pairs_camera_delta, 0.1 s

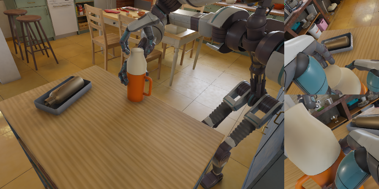R -29 -77 884, 23 90 -36, -95 14 -28, 84, tips 22 7 153, 29 110 155, 5 112 155. L -21 -202 788, -5 80 60, 100 0 8, 68, tips 22 -13 153, 34 -102 154, 9 -102 154. Base. Camera 581, 5 -80 -60

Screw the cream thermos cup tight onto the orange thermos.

R: position x=+0 y=+0 z=+0 rotation rx=+0.1 ry=+0.1 rz=-0.2 grip=-15 thumb thumb_x=+2 thumb_y=+39 thumb_z=-5 index index_x=+0 index_y=-26 index_z=-1 middle middle_x=+0 middle_y=-14 middle_z=-1 | L: position x=-2 y=-1 z=+1 rotation rx=+0.9 ry=-19.8 rz=-14.4 grip=+1 thumb thumb_x=+0 thumb_y=+0 thumb_z=+0 index index_x=+0 index_y=+0 index_z=+0 middle middle_x=+0 middle_y=+0 middle_z=+0 | base forward=+0 left=+0 turn_left=+0.0
